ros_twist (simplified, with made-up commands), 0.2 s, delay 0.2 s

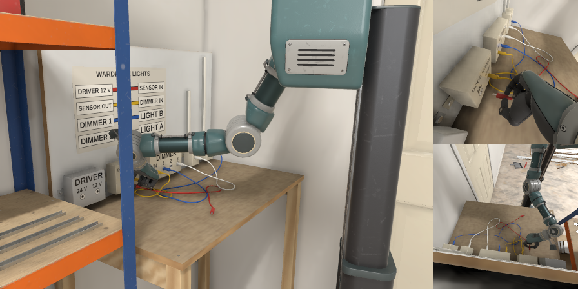R 584 -254 39, 42 -11 -90, -39 -92 -7, 1, tips 18 34 106, 19 57 108, 7 45 64, -10 43 57, -22 41 52. Base. Camera 12 766 442, 28 -94 -21, -96 -29 2

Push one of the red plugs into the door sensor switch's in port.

twist: {linear: {x: 0.038, y: -0.009, z: 0.001}, angular: {x: 0.00, y: 0.00, z: 0.00}}
gripper: {position: 0.000}
thumb: {thumb_x: 0.000, thumb_y: 0.000, thumb_z: 0.000}
index: {index_x: 0.000, index_y: 0.000, index_z: 0.000}
middle: {middle_x: 0.000, middle_y: 0.000, middle_z: 0.000}
ring: {ring_x: 0.000, ring_y: 0.000, ring_z: 0.000}
little: {little_x: 0.000, little_y: 0.000, little_z: 0.000}
cmd_vel: {linear: {x: 0.000, y: 0.000}, angular: {z: 0.00}}
